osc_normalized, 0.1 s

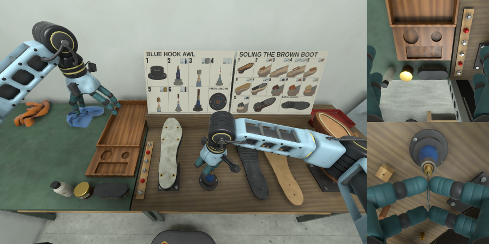R 365 -91 127, 1 0 -100, -65 76 -1, 0, tips 19 -7 109, 19 9 109, -19 7 108, -19 -8 108. L 497 313 286, 0 0 -100, 0 -100 0, 112, tips 19 66 131, 19 -66 131, -19 -66 131, -19 66 131. Base. Camera 133 2 625, 67 1 -74, 2 -100 0

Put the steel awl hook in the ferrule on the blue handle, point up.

[0.000, -0.001, -0.015, 0.000, -0.006, 0.000, 1.00, 0.000, 0.000, 0.000, 0.000, 0.000, 0.000, 0.000, 0.000, 0.000, 0.000, 0.000, 0.000, 0.000, 0.000, 0.000, 0.000, 0.000, 0.000, -1.00, 0.000, 0.000, 0.000, 0.000, 0.000, 0.000, 0.000, 0.000, 0.000, 0.000, 0.000, 0.000, 0.000, 0.000, 0.000]
